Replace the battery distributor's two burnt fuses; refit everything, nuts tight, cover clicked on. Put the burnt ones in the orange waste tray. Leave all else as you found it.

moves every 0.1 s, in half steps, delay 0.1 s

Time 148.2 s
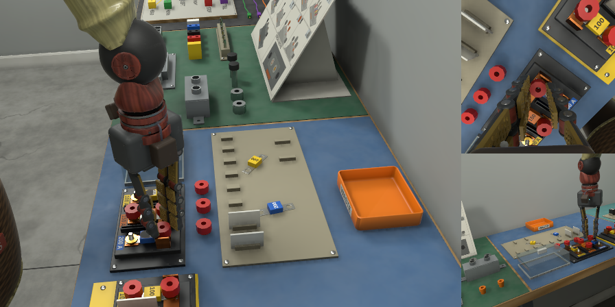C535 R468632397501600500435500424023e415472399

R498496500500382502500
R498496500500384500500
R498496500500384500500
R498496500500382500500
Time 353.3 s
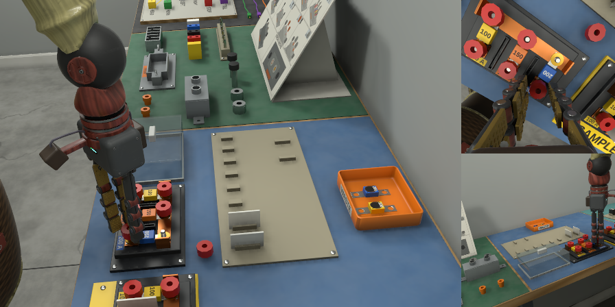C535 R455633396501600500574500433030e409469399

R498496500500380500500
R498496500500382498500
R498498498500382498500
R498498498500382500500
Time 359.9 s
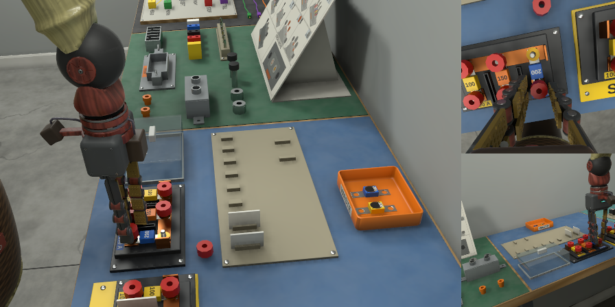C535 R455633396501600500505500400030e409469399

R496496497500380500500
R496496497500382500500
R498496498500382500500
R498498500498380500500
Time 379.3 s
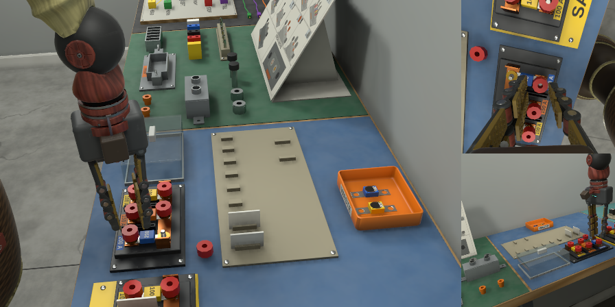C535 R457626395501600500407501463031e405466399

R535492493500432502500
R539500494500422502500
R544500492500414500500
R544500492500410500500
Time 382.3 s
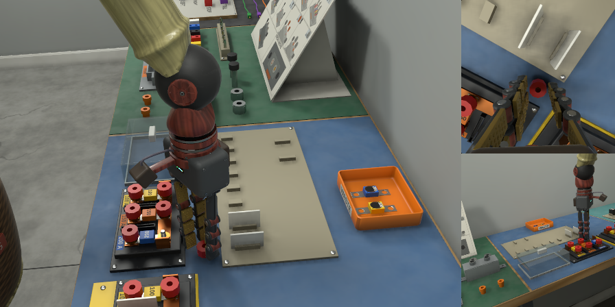C535 R485639391500600500561500421028e427481396

hold
hold
hold
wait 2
R498478500500498500500
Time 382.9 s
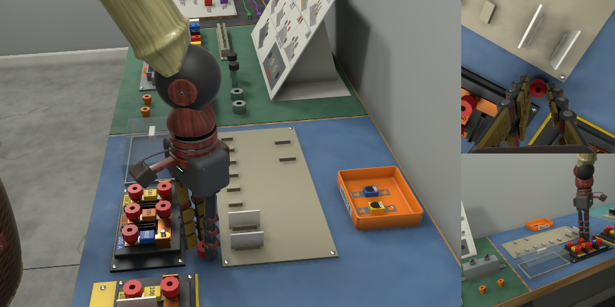C535 R485639391500600500561500421023e427481396

R496456499500494500500
R490442501500476498500
R481444503502456500500
R479462505500438500500
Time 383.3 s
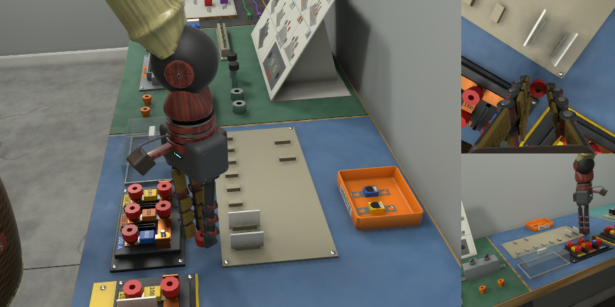C535 R484632392501600500567499426023e422476397

R477484505500422502500
R473496506500410502500
R471496508500402500500
R469494507500398500500
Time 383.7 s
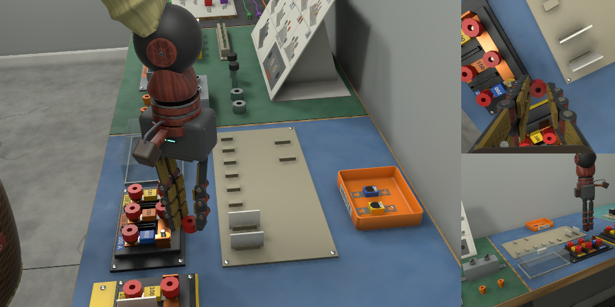C535 R479627393500600500596500473023e417472398

R469494507500398500500
R467496507502400500500
R469496506502404500500
R475498504500418500500
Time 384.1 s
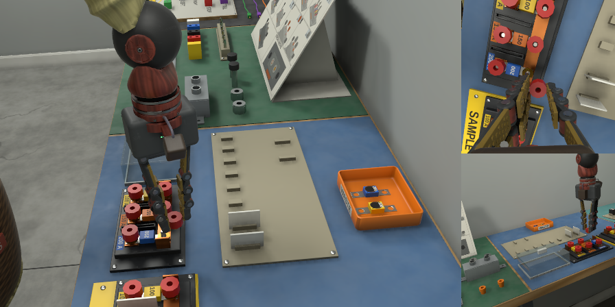C535 R473626395501600500588499548023e413470399

R481498503500434500500
R485508504500456500500
R492516501500474500500
R494512499500488500500
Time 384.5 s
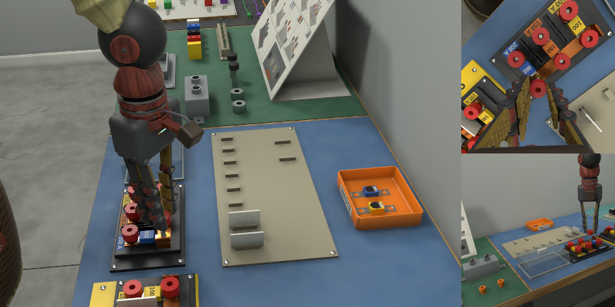C535 R468627397501600500554500584023e412469399

hold
hold
hold
R498500498
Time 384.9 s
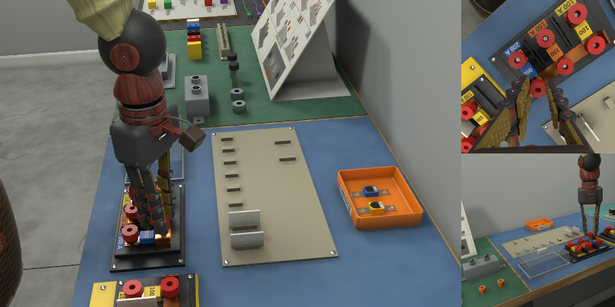C535 R468629397500600500550500587023e413470399

R500502498500498500500
R498504498
R498502498
R498502498
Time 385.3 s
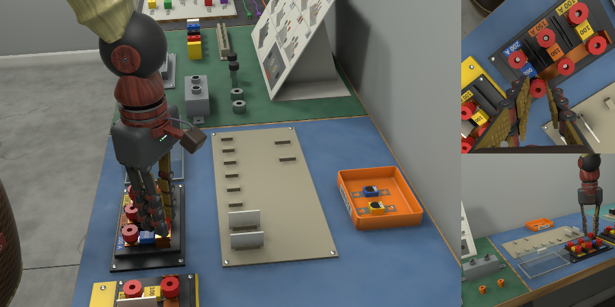C535 R468630397500600500549500587023e413471399

R498502500
R496504499
R496504497
hold
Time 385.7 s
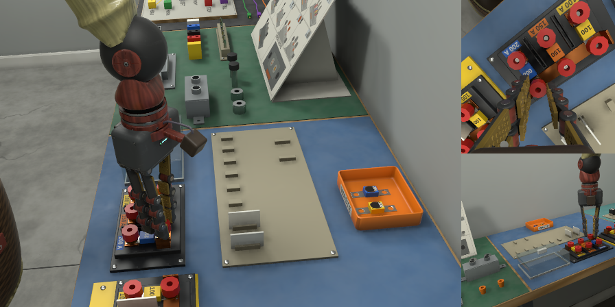C535 R468631397500600500549500587023e414472399

R498496498
hold
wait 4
R498496500500550500500
R498496500500600500500
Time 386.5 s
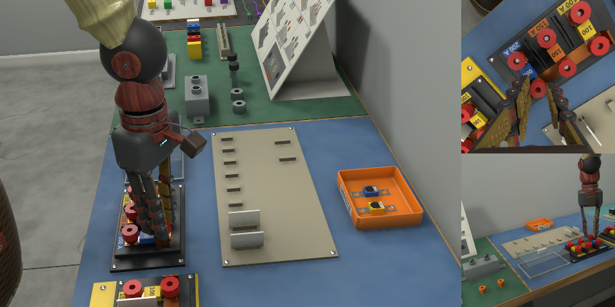C535 R468632397500600500549500587023e414472399

R498498500500618498500
R498498500500618498500
R498498500500618500500
R498498500502620500500
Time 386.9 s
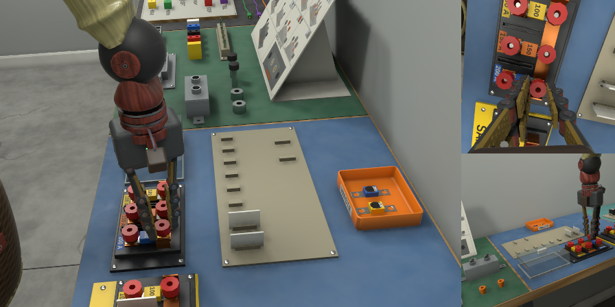C535 R468632397501600500597499525023e414472399

R498498500500620498500
R500498500500620498500
R500498500502618498500
R500498500502618498500
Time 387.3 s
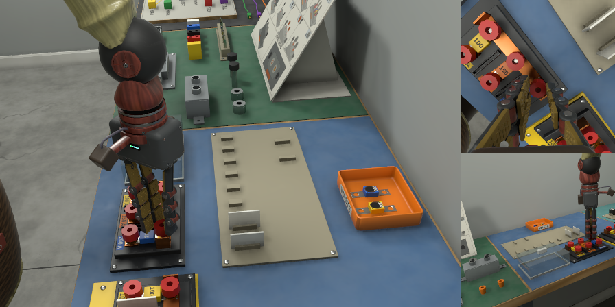C535 R468632397500600499579499439023e414472399

R500498500500620500500
R500498500500620500500
R500498500502618498500
R500498500500618498500
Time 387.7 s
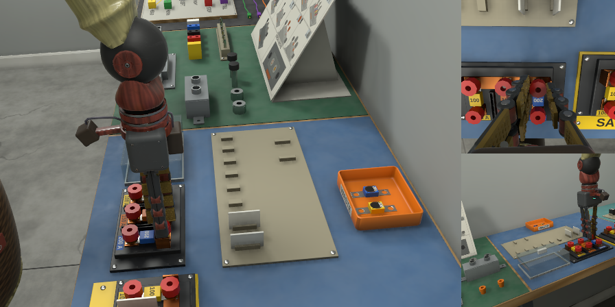C535 R468632397500600499502499400023e415472399

R500498500500620498500
R500498500500620498500
R500498498500620498500
R500498498500618498500
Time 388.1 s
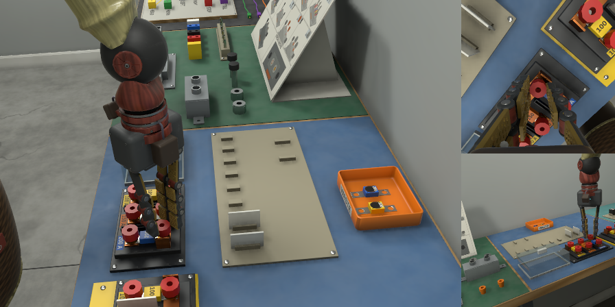C535 R468632397500600500423500436023e415472399

R500498498500618498500
R500498498500620498500
R500498498500620498500
R498498498500620498500
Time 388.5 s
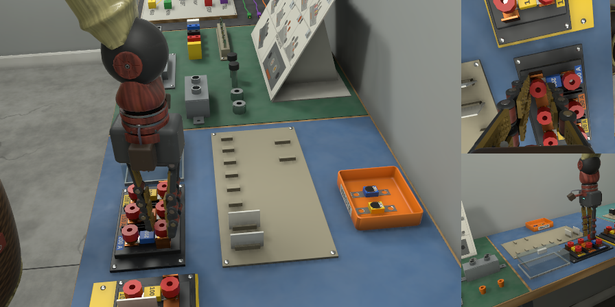C535 R468632397500600500402500520023e415472399

R498498498500620498500
R498498500498610498510
R498498500498568500507
R498498500500526500500
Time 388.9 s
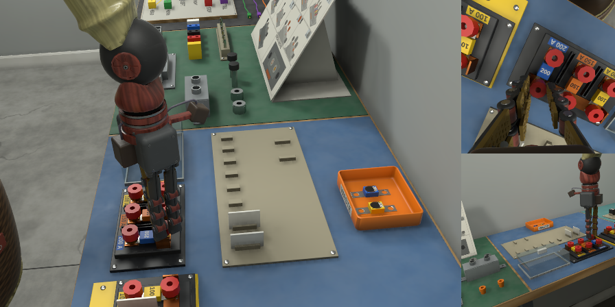C535 R468632397500600500452500588023e415472399

hold
hold
hold
hold
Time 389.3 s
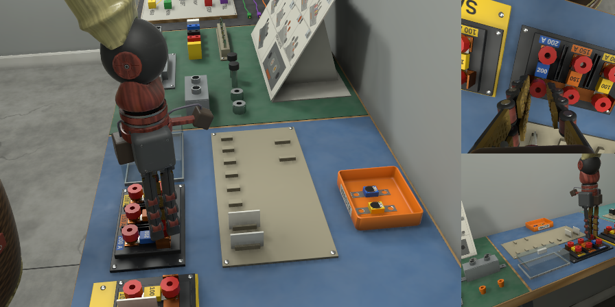C535 R468632397500600500463500593024e415472399

R498496498
R498496498500490498500
R498496498500450498500
R496496497500406500500
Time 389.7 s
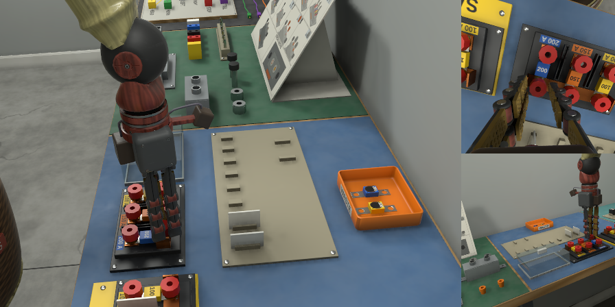C535 R468632397501600500460500592030e415472399

R498494498500386500500
R498496500500382500500
R498496500500380500500
R496496497500380500500
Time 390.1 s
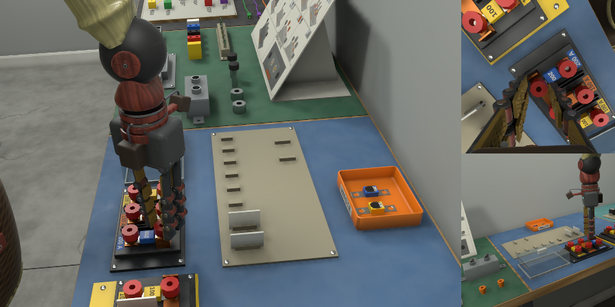C535 R468632397501600500407501536030e414472399

R498496498500382500500
R498498498500382500500
R498498498500380500500
R498496498500380500500
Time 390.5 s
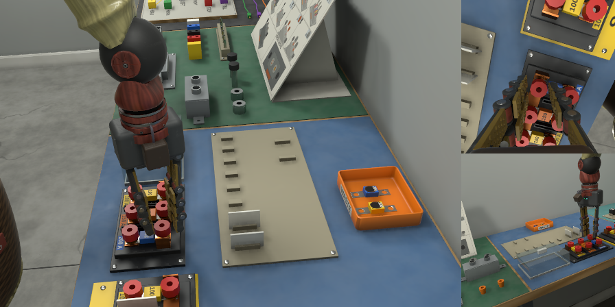C535 R468632397501600500413501450030e414472399

R498496500500382500500
R498496500500382500500
R496498497500380500500
R496498497500380500500
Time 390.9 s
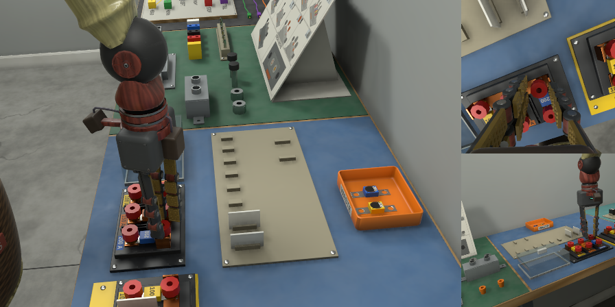C535 R468632397500600500485500401030e414472399

R496496497500382500500
R498496500500382500500
R498496500500382498500
R498498498500380498500
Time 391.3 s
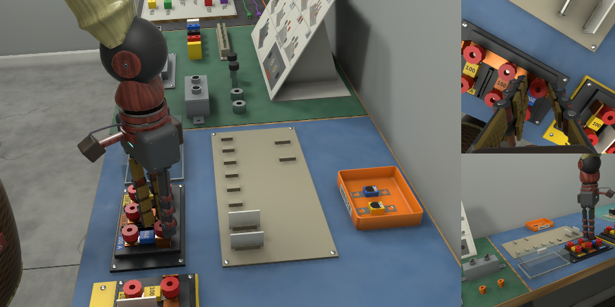C535 R468632397500600500568500427030e414472399

R498496498498380500500
R498496498498382500500
R498496500500382500500
R498498500500380500500
